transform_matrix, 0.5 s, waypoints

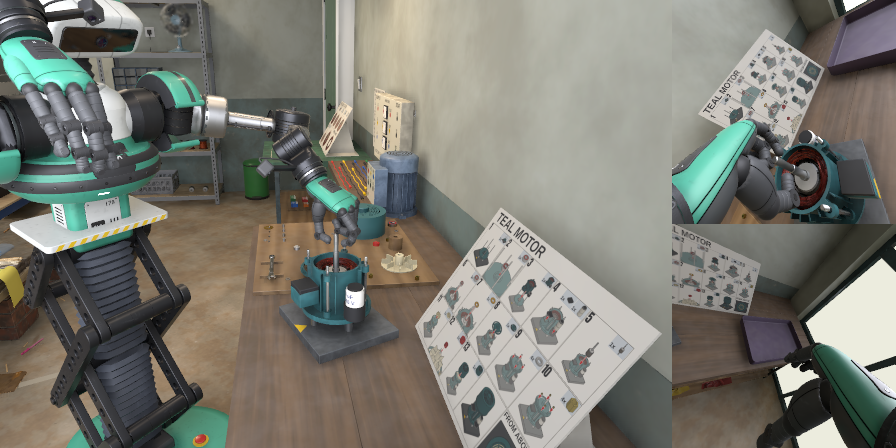R 461 -212 424, 0 0 -100, 100 0 0, 96, tips 15 -12 123, 21 106 124, 4 106 125, -13 107 122, -28 104 102. L 549 195 184, 9 1 -100, -100 1 -9, 14, tips 18 -27 107, 17 -68 108, 6 -43 71, -10 -41 61, -22 -40 55. Base. Camera 1041 -469 539, -56 75 -35, 80 60 0
right matrix: 0.002 1.000 -0.002 0.461 1.000 -0.002 0.000 -0.212 0.000 -0.002 -1.000 0.424; gripper: 0.096; thumb: 0.015 -0.012 0.123; index: 0.021 0.106 0.124; middle: 0.004 0.106 0.125; ring: -0.013 0.107 0.122; little: -0.028 0.104 0.102
left matrix: -0.009 -0.996 0.094 0.549 -1.000 0.010 0.012 0.195 -0.013 -0.094 -0.995 0.184; gripper: 0.014; thumb: 0.018 -0.027 0.107; index: 0.017 -0.068 0.108; middle: 0.006 -0.043 0.071; ring: -0.010 -0.041 0.061; little: -0.022 -0.040 0.055
base: 0.000 0.000 0.000

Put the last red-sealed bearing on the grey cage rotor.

right matrix: 0.000 1.000 0.000 0.461 1.000 0.000 0.000 -0.212 0.000 0.000 -1.000 0.424
left matrix: -0.009 -0.997 0.082 0.549 -1.000 0.009 0.007 0.195 -0.008 -0.082 -0.997 0.202; gripper: 0.012; thumb: 0.017 -0.028 0.107; index: 0.017 -0.066 0.108; middle: 0.006 -0.044 0.073; ring: -0.010 -0.040 0.065; little: -0.021 -0.040 0.058
base: 0.000 0.000 -0.001
